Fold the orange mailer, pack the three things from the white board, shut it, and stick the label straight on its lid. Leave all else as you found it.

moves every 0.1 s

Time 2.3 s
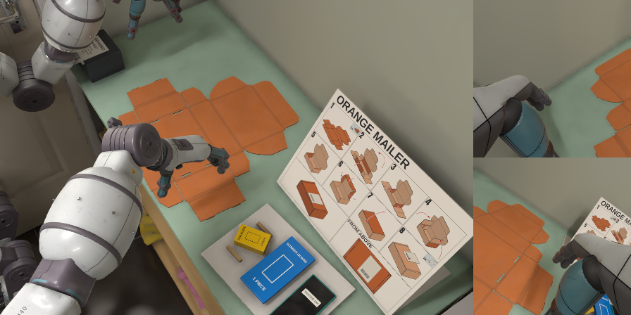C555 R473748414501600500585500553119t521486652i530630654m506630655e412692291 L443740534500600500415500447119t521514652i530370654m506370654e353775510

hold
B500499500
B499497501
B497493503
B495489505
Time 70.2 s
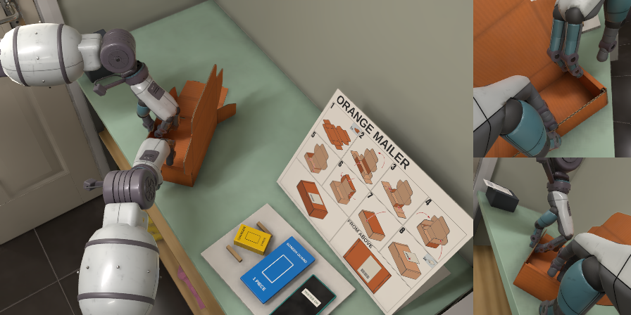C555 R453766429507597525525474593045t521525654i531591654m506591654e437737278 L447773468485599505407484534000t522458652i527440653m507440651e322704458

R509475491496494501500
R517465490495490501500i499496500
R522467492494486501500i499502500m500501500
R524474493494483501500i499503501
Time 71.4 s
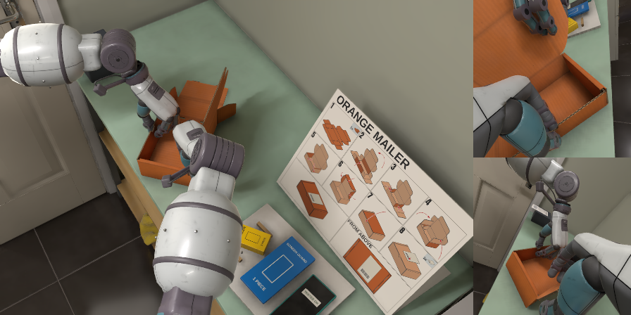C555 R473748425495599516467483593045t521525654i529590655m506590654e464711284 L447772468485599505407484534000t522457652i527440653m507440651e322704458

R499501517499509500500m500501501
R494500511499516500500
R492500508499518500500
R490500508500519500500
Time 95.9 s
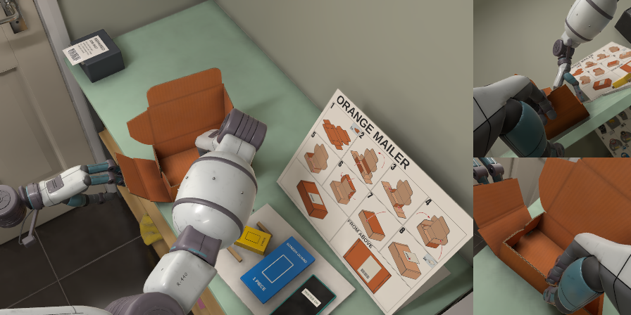C555 R487772431508599487448515584000t523547653i530565654m506563652e462709314 L424773424572562532443579476045t521475653i530409654m505410654e257745411

L524478509499500501500m500498500
L526480508498500503500
L527482507498500505500
L526486507498500506500
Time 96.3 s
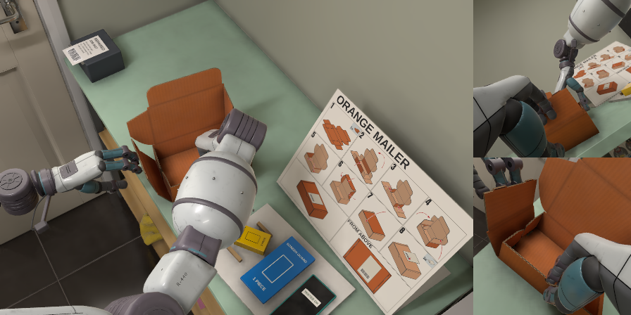C555 R487772431508599487448515584000t523547653i529565654m506563652e462709314 L434765427570565531441576475045t521475653i530409654m505409654e266743418

L526489508497500506500m501499501
L526493510497500506500e529488528
L526496510497500507500e530486528
L524500511496500509500
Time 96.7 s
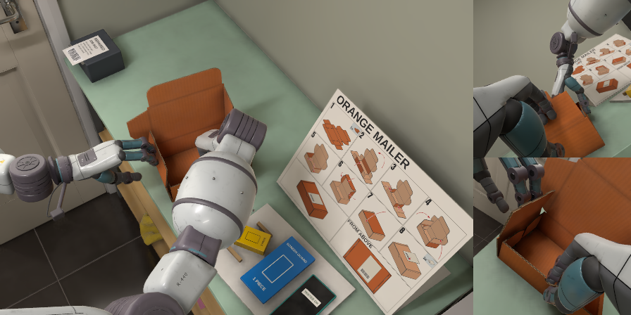C555 R487772431508599487448515584000t523547653i529565654m506563652e462709314 L443761430564571529435570472045t521475653i530409654m506409655e278739429

L522504510495501512500
L516510507494501514500
L509515504493500516500
L502517501494500514500i499500501m499501500
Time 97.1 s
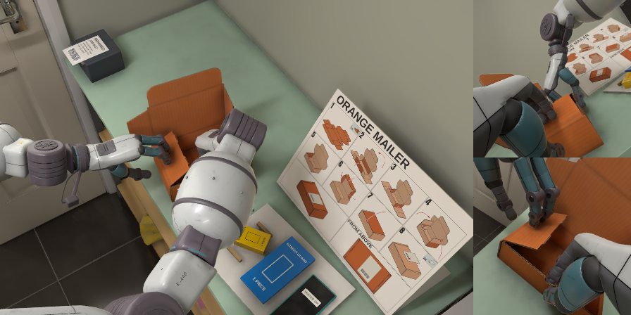C555 R487772431508599487448515584000t523547653i529565654m506563652e462709314 L449764432551583523424556467046t521475653i530409654m506407655e289732439

L499514500496500510500
L498511500497500506500m500505499
Lm500505499
Li501501499
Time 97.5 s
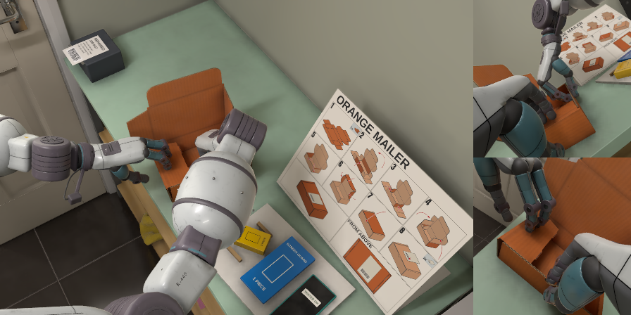C555 R487772431508599487448515584000t523547653i529565654m506563652e462709314 L448767432543588519419548465047t521475653i529409655m506406655e291729442

Lm500506498
Lm500507498
L504502503499500502500t500497500i500499500m500502499
L510498505498500505500t500495500
L514497508496500508500m500501500e523485515
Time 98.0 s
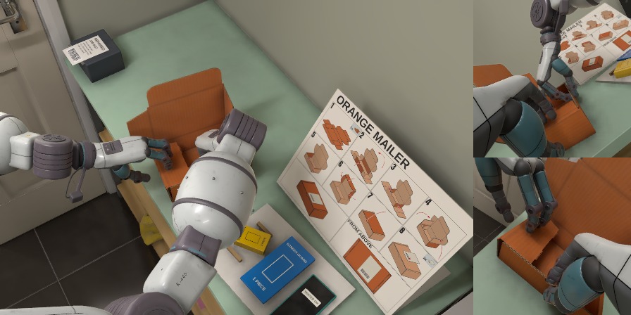C555 R487772431508599487448515584000t523547653i529565654m506563652e462709314 L449767432541589519418545465044t521472653i530409654m506407654e293728443

L516497509495500510500t501496499i500503500m500501500e527480518
L514502509494500513500m500501500
L511506507494500515500t500496499i500505499m500503500
L509511507493500516500t500496500i500504500
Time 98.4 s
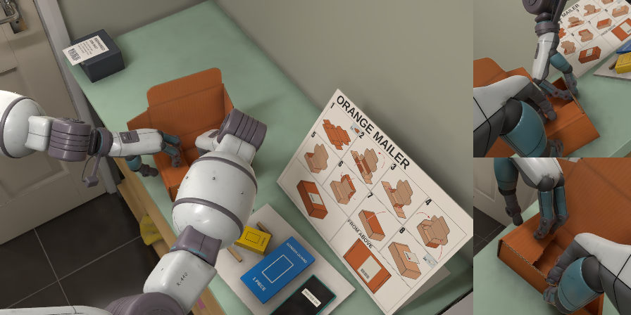C555 R487772431508599487448515584000t523547653i529565654m506563652e462709314 L453767435526596512412529462038t522468652i530412654m506409654e304721450

L507515504493500517500t500498500i500502500
L506518504493500516500
L506520503493500515500
L505520502495500512500
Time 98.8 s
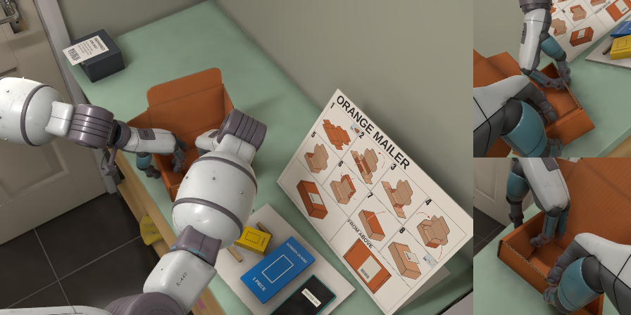C555 R487772431508599487448515584000t523547653i529565654m506563652e462709314 L454773436505600503408506461033t522466652i530415654m506411654e315716452

L503516502t500498500i500501500m500502500
L501512501
hold
Lt500497500i500502500m500502500
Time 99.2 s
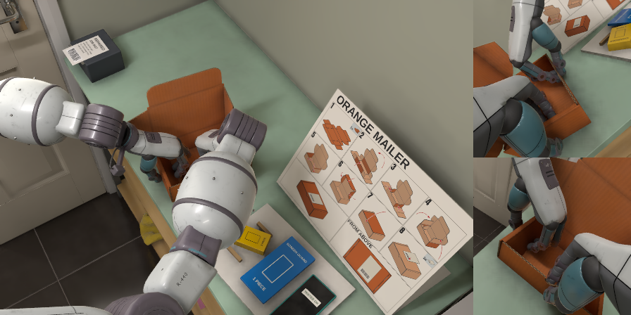C555 R487772431508599487448515584000t523547653i529565654m506563652e462709314 L454777436500600501408500461031t522465652i530415654m506412654e318715451

Lt500496499i500503500
Lt500495499i500504500m500502500
Lm500502500
Lt500498500i500501500m500501500
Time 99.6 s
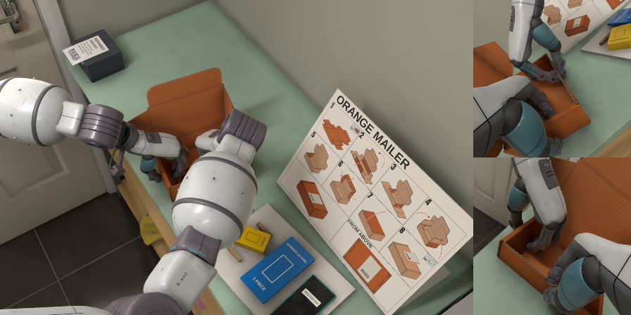C555 R487772431508599487448515584000t523547653i529565654m506563652e462709314 L454777436500600501408500461028t522464652i530417654m506415654e318715451

Lt500499500
Lt500496499i500502500m500501500
L500502501500500498500t501490498i499506499m500503500
L498502500501500497500t501489497m500503499e492501501
L497502499502500496500t501487497i500508498m500503499e490502501
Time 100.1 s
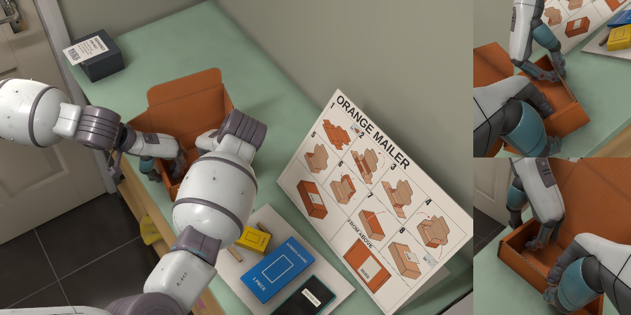C555 R487772431508599487448515584000t523547653i529565654m506563652e462709314 L454777435502600501408503461022t522460652i529418654m506417654e316716451

L498501500502500496500t501488497i500509498m500503499
L498501499501500496500i500510497m500504499
L497501499501500496500t501489497i500512497
L496501499502500496500t501488497i500513497m500506499
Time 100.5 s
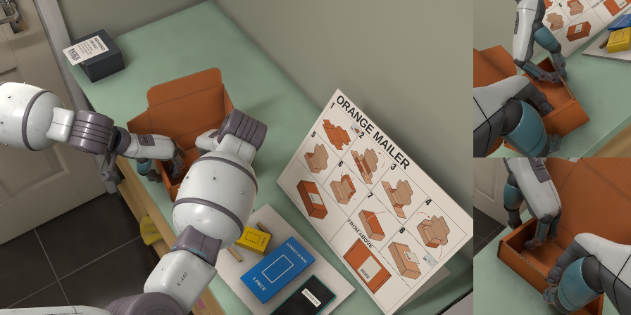C555 R487772431508599487448515584000t523547653i530565654m506563652e462709314 L453777435508600504408509461020t522458651i530417655m506417654e313717451

L496501499502500496500t501488497i499514496m500507498
L495501498501500496500i499516495
L495501498501500496500t501488497i499517495m501509497
L494501498501500496500t501489496i500518494
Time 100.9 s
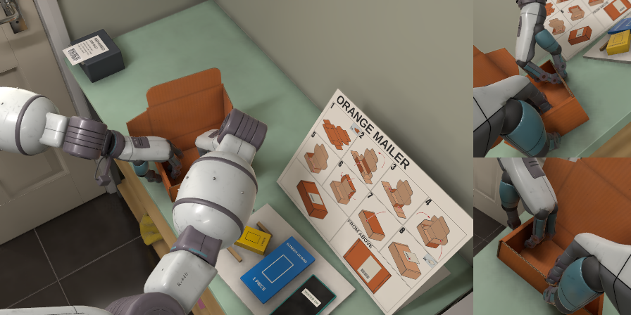C555 R487772431508599487448515584000t523547653i530565654m506563652e462709314 L452777435513599506409515461018t522455651i530416655m506416655e309719450

L494501498501500497500t501488496i500519494m501510496
L496500499501500498500i500520494
Lm500510497
Lt501488496i499520494m500510497
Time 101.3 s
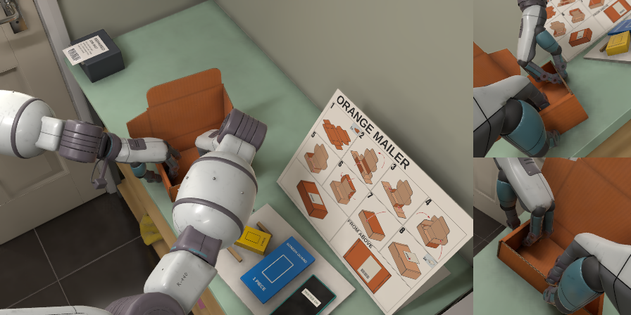C555 R487772431508599487448515584000t523547653i530565654m506563652e462709314 L451777434516598508410518461010t523451650i531421654m506421653e307720449

Lt501487495i499519493m500509497
L498500500t501486495i499519494
Lt501485495i499517494m500506498
Lm500507498
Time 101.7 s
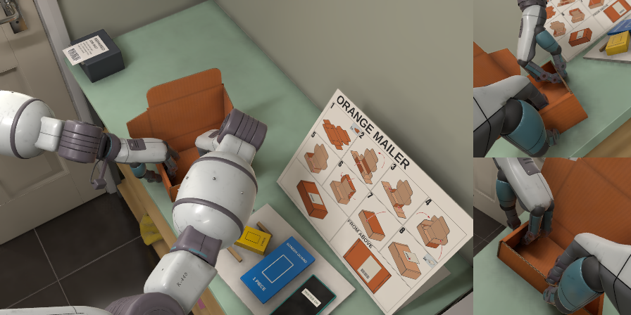C555 R487772431508599487448515584000t523547653i530565654m506563652e462709314 L451777434516598508410517461004t522449650i530425654m506424653e307720449

Lt501484494i499519493m500508498
L499501500t502483493m500509497
L498501500i499520492
L497501500
L497501500
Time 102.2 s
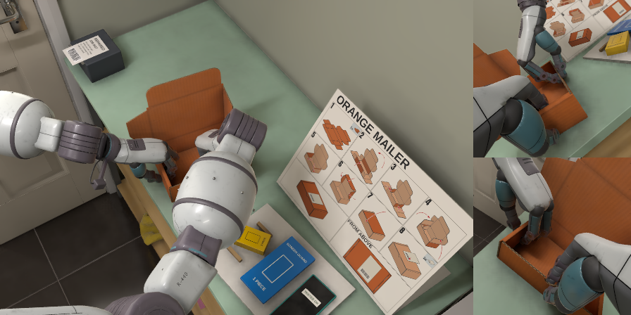C555 R487772431508599487448515584000t523547653i530565654m506563652e462709314 L451777434516598508409518461004t522449650i529425654m506425653e306721449

L497502500
L496502500
L495502499
Lt502485494
L495503499i500521492
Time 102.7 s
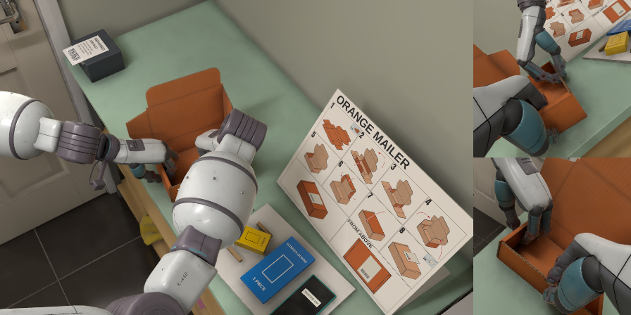C555 R487772431508599487448515584000t523547652i530565654m506563652e462709314 L451777434516598508409518461003t522448650i529424654m505424653e306721449

hold
hold
L496504500t502484493i500517494m501507497
L496505500t501493497i500508498m500503499
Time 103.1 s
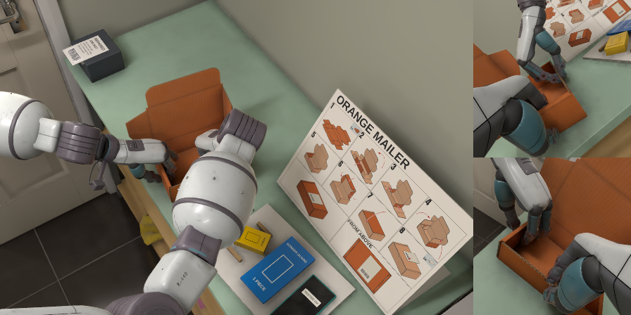C555 R487772431508599487448515584000t523547652i530565654m506563652e462709314 L450778434516598508410518461004t522447650i530424654m506423654e306721449

L496506500t500501500i499500500m500501500
L497504500i499500500m499500500
L499495500499499502500t500502500i500501499
L502483501t500502500i500502499m500501499e505491508
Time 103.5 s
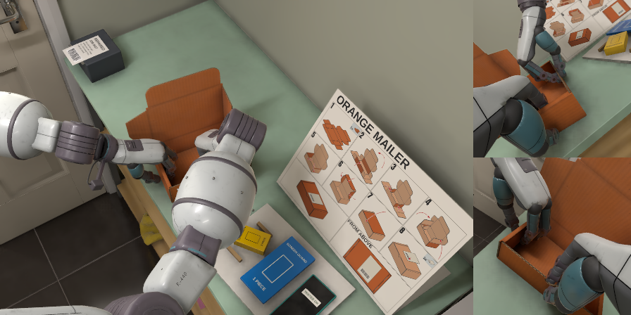C555 R487772431508599487448515584000t523547653i530565654m506563652e462709314 L450777433515599507410517461009t522449650i529419655m505419655e306721449

L505473502t500503501i500502499m501501499
L506468503500500501500t500508501i500498499m501497498
L506470502499500502500t500516502i501492499m501492499
L505473501t500519502i501489500m500489500
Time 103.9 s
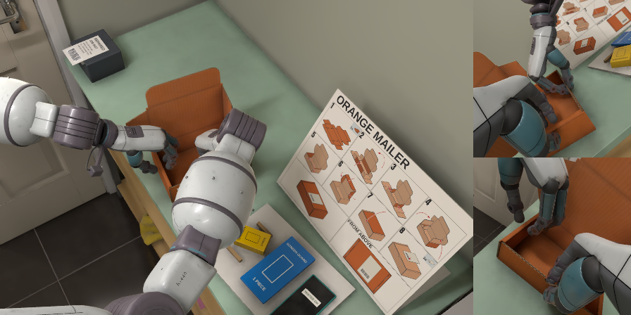C555 R487772431508599487448515584000t523547652i530565654m506563652e462709314 L451764434514599507409515460024t522460651i530416654m506415653e308716453

L498483498501500498500t499517502i500491500m500491501
L488495494502499495500m500496501
L484505493502499494500t500506501i500499501e477508498
L487508495502500495500
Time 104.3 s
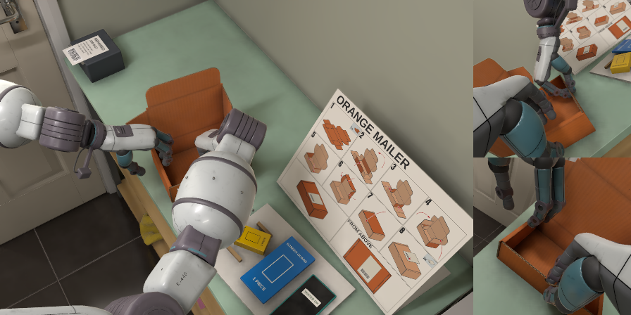C555 R487772431508599487448515584000t523547652i530565654m506563652e462709314 L447761432520597509411522460044t521474653i530409655m506409654e304717453

L493512498
L498514499
L501514501500500500500
L502513501
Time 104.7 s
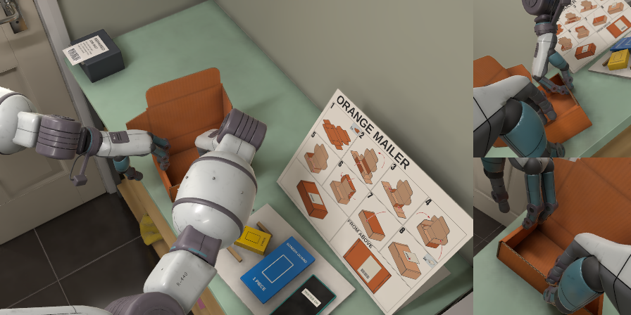C555 R487772431508599487448515584000t523547652i530565654m506563652e462709314 L446765431522597510411524461045t521475653i530410655m506409654e300719452

L501511501
hold
Li500500499m500501501
hold
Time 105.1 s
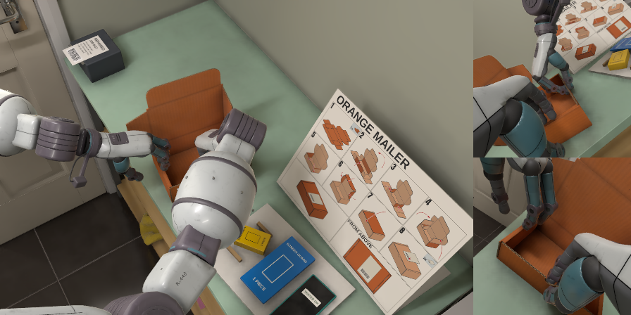C555 R487772431508599488448515584000t523547652i529565654m506563652e462709315 L446765431523597511412526461045t521475653i530409655m506408654e300719451

hold
Li500501500
Lm500502502
Le499506495
Le497518484
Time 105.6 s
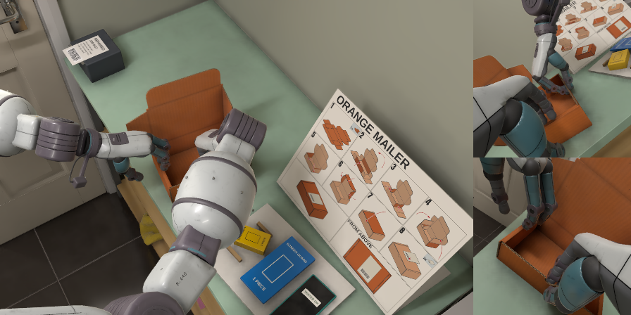C555 R487772432508599488448515584000t523547652i529565654m506563652e462709314 L446765431523597511412526461045t521475653i530409654m506409654e300720450

L501509501i500501501e495527474
Le495531469
Le495530467
Le497530465
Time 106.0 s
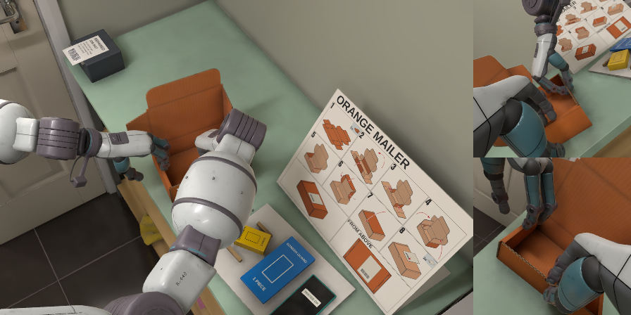C555 R487772431508599488448515584000t522547652i529565654m506563652e462709315 L446765431523597511411526461044t521475653i530410655m506410655e298731440

Le498529464
Le500528462
Le501527460
Lm500500501e503525458
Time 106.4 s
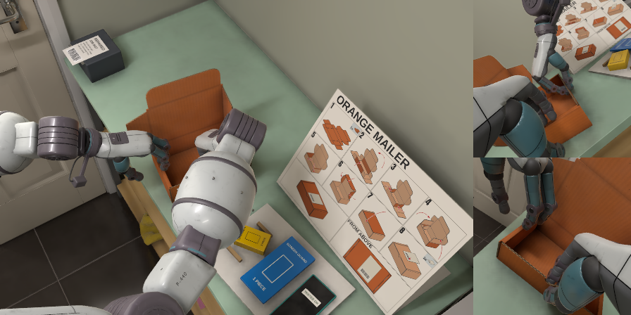C555 R487772432508599488448515584000t523547652i529565654m506563652e462709314 L446765431524597511411526461044t521475653i530410655m506410655e298742425

L500509502i501500500e504524457
Le506522455
L500510502e506518462
Lm499500501e504510478
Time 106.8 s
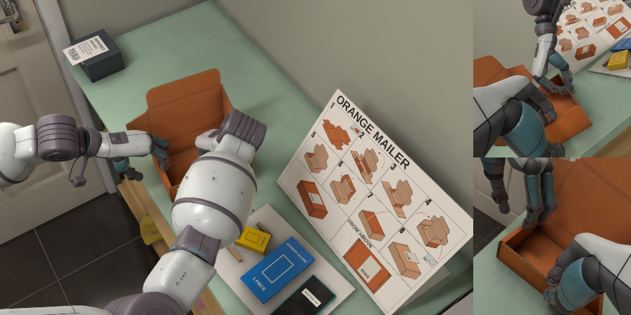C555 R487772431508599488448515584000t523547652i529565654m506563652e462709314 L446765431524597511411526461045t521475653i531410655m506409655e300750409

Li500500499
hold
hold
Li499501500
L501508502
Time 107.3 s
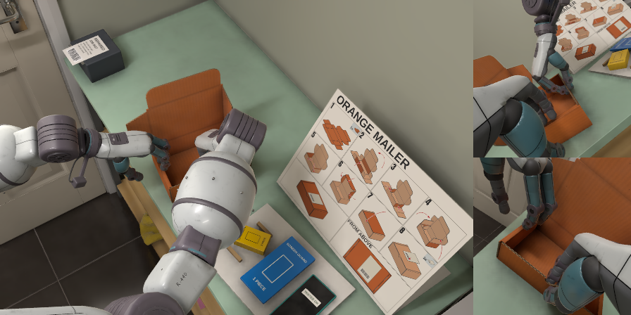C555 R487772431508599488448515584000t523547652i529565654m506563652e462709314 L446765431524597511411526462045t521475653i530409654m506409655e300751407

L499495504498501503500m499501500
L496479508498504504500
L493467515498509505500m500501500
L492465519498514506500m501500500
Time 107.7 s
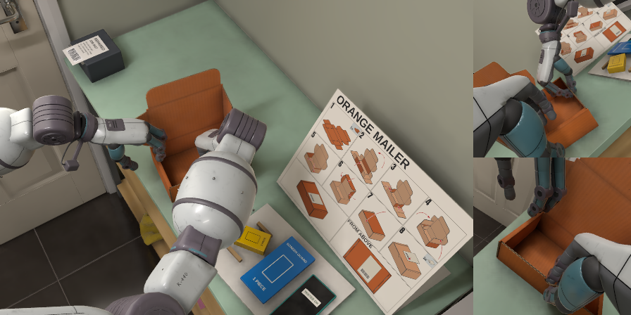C555 R487772432508599487448515584000t523547652i530565654m506563652e462709314 L443756434520598508408521469044t522475653i530410654m505410655e301748414

L491472522498517506500
L491478523498518505500
L491488522498518503500
L492496522498519502500
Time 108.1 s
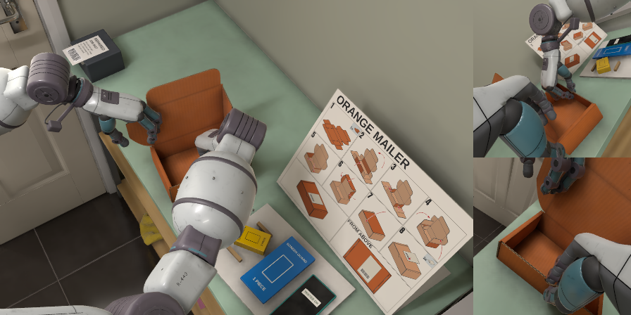C555 R487772432508599487448515584000t523547652i530565654m506563652e462709314 L439748442516599503402516492044t522475653i530410654m506410655e299738431

L493501521498520501500
L494501521499520500500
L502501520499516500500
L511501518499511500500
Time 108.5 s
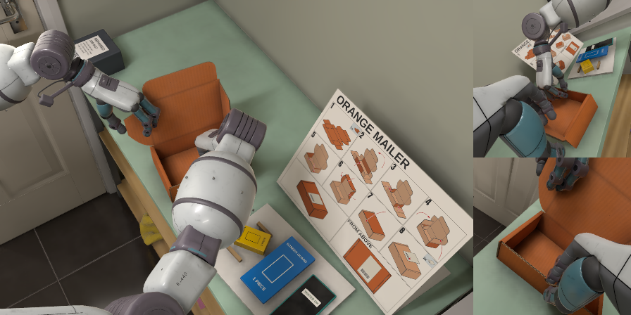C555 R487772432508599487448515584000t523547652i530565654m506563652e462709314 L438747450516599499403516516044t522475653i530410654m506410655e297730441

L518501510499502500500
L517501502499493501500m499499499
L513500496500485501500
L509499494500482500500
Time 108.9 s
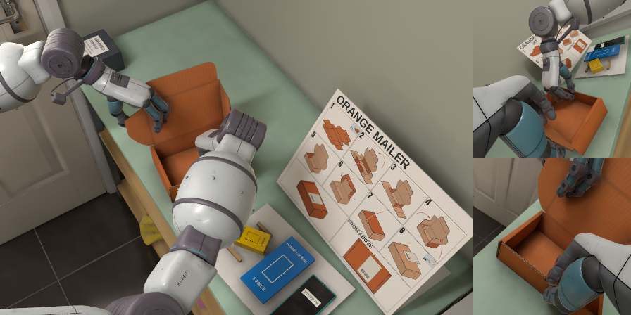C555 R487772432508599487448515584000t523547652i530565654m506563652e462709314 L443746450515599500401515505045t521475653i530410654m505409654e303729441

L510500492500481500500
L512500491500480500500
L518500489501482500500
L525501488501485500500t502496499
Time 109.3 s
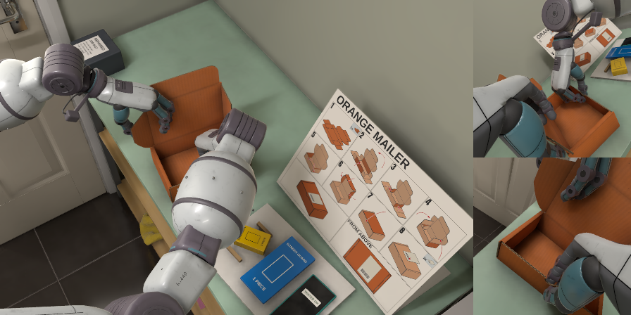C555 R487772432508599487448515584000t523547652i530565654m506563652e462709314 L448745447515599504403516480049t521479654i530410654m505409654e307735434

L533503491500493500500
L538506495500501500500t501492499
L534506504500510500500
L526506511500516500500t500492499
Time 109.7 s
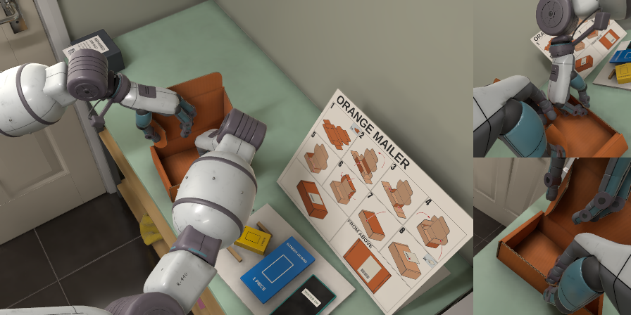C555 R487772432508599488448515584000t523547652i530565654m506563652e462709314 L461747446515599503402515484048t521478653i530410654m505409654e319734431

L516505518500519500500t501492499
L510505521499519500500t500492499
L504505523499517499500t500493500m501500501
L501505522499514499500t499495500
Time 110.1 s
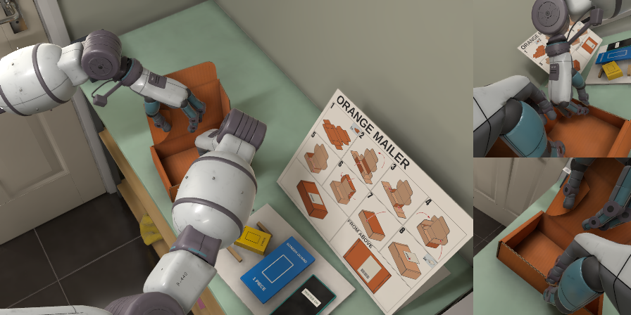C555 R487772432508599488448515584000t523547652i530565654m506563652e462709314 L464748453515599500401515508041t523471653i530410654m506409654e322726439

L498506522500511500500t498497500
L498507520500509500500t497500500m500501500
L498506515t497501500
Lt496503500
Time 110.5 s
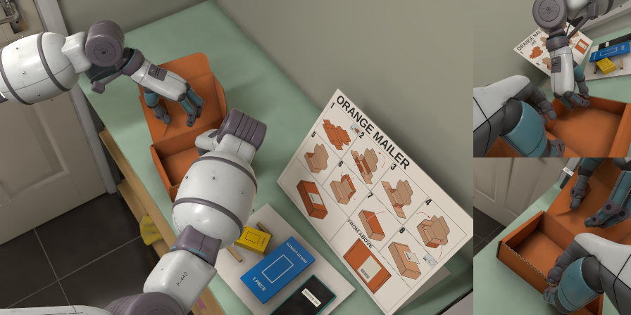C555 R487772432508599488448515584000t523547652i530565654m506563652e462709314 L462749459515599498403515517039t524469653i530410654m506409655e322722443

L500503503499501500500t496504501
Lt496505501
L501503503t496506501
Lt496507500
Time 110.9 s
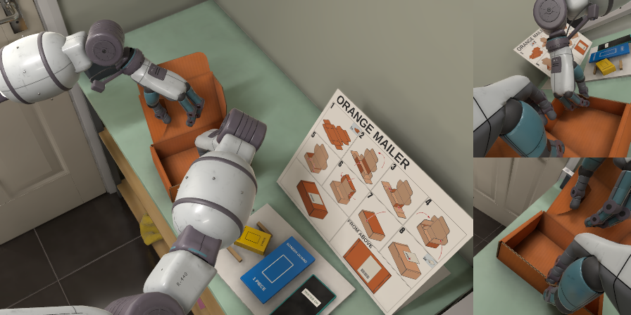C555 R487772432508599488448515584000t523547652i530565654m506563652e462709314 L463749459515599497403516518040t523470653i530410654m506409655e323722443

Rt502524491i499484493m500496499 L499502497500497500500t495507500
Rt501520493i500487494m500498499 L496500482500490500500t495507500
Rt501517494i500489495 L493497468500484500500t496507500
Rt501516495i500490496m500499500 L492495461501481499500t498506500
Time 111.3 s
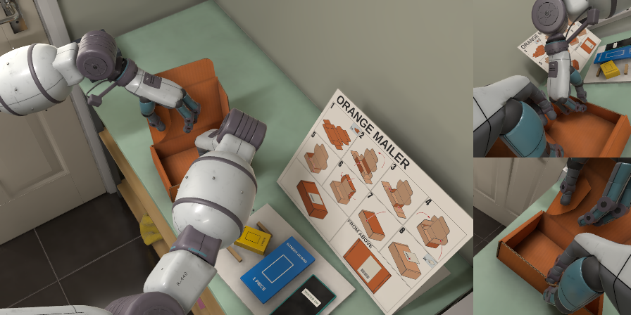C555 R487772432508599487448515584000t523547653i530566654m506563652e462709314 L460748450516599500401516503047t519477653i530410654m506409655e319727440

Rt500514496i499491497 L493495460501481498500
Rt500513496 L495497458500481498500t501500500
Ri500492497m500499500 L496497458500481498500t503497500
Rt500512496 L493498460501480498500t503496500
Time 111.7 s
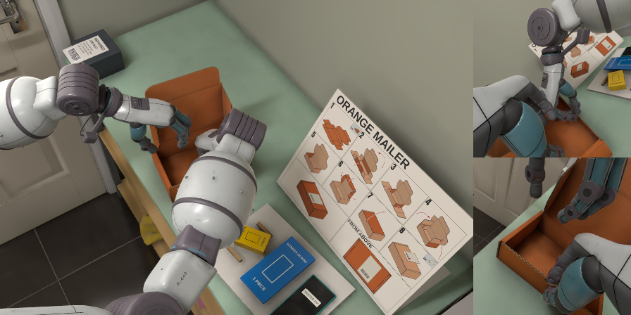C555 R487772432508599487448515584000t522547653i529566654m506564653e462709314 L458745434519598505405520476047t520477653i530410654m506409655e316737428

R501510498499503500500m499500500 L487499465501481498500
R500503498499510500500 L476500473501481498500
R498498499499517500500i500493497 L467501484502482498500
R492498502500520500500e500504485 L462503495502484498500
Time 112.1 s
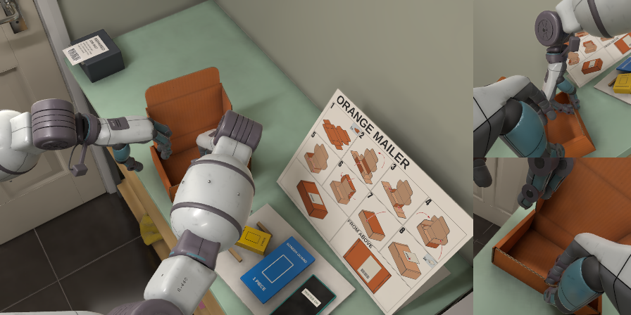C555 R487771431506599485461516591000t522547653i530566654m505566653e462710312 L448745425521597511415524453045t521475653i530410654m506409655e311747413

R487498505500520500500t501511497m501497499 L460505508502487499500
R484500506500520500500 L459509522502490500500
R483503506500520501500 L459513532501493500500
R484504506500520500500i499493498 L460514537501494500500
